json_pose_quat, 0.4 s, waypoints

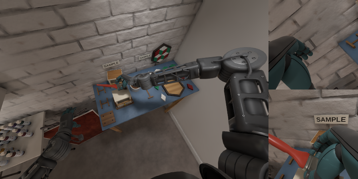R 557 -41 201, 2 66 -75, 100 0 3, 33, tips 15 23 124, 24 71 125, 6 70 125, -10 43 56. L 477 283 132, 38 1 -92, -92 1 -38, 96, tips 15 12 123, 21 -106 124, 4 -106 125, -12 -107 122. Camera 220 -24 737, 44 -18 -88, -38 -93 0
{"right": {"position": [0.557, -0.041, 0.201], "rotation": [0.240, -0.656, -0.666, -0.262], "gripper": 0.033, "thumb": [0.015, 0.023, 0.124], "index": [0.024, 0.071, 0.125], "middle": [0.006, 0.070, 0.125], "ring": [-0.010, 0.043, 0.056]}, "left": {"position": [0.477, 0.283, 0.132], "rotation": [0.143, -0.691, 0.696, -0.135], "gripper": 0.096, "thumb": [0.015, 0.012, 0.123], "index": [0.021, -0.106, 0.124], "middle": [0.004, -0.106, 0.125], "ring": [-0.012, -0.107, 0.122]}}

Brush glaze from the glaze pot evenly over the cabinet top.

{"right": {"position": [0.556, -0.016, 0.184], "gripper": 0.018, "thumb": [0.018, 0.055, 0.113], "index": [0.022, 0.053, 0.120], "middle": [0.005, 0.054, 0.119]}, "left": {"position": [0.477, 0.282, 0.132], "middle": [0.004, -0.107, 0.125]}}
